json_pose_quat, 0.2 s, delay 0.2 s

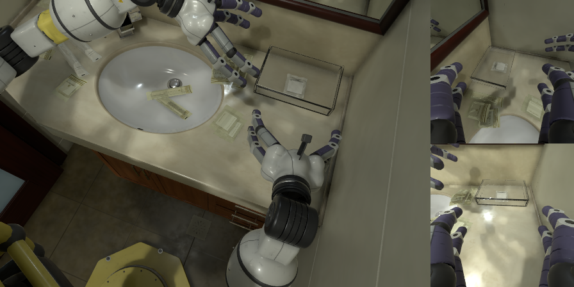R 800 -90 936, 77 39 -50, 45 -89 0, 202, tips 29 -117 234, 29 117 234, -29 117 234, -29 -117 234. L 902 180 1019, 51 -67 -54, -79 -61 0, 202, tips 29 117 234, 29 -117 234, -29 -117 235, -29 117 235. Camera 363 -166 1682, 31 27 -91, 68 -73 2
{"right": {"position": [0.800, -0.090, 0.936], "rotation": [0.116, -0.842, -0.201, -0.486], "gripper": 0.202, "thumb": [0.029, -0.117, 0.234], "index": [0.029, 0.117, 0.234], "middle": [-0.029, 0.117, 0.234], "ring": [-0.029, -0.117, 0.234]}, "left": {"position": [0.902, 0.180, 1.019], "rotation": [0.213, 0.787, -0.387, 0.430], "gripper": 0.202, "thumb": [0.029, 0.117, 0.234], "index": [0.029, -0.117, 0.234], "middle": [-0.029, -0.117, 0.235], "ring": [-0.029, 0.117, 0.235]}}

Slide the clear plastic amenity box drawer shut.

{"done": true}
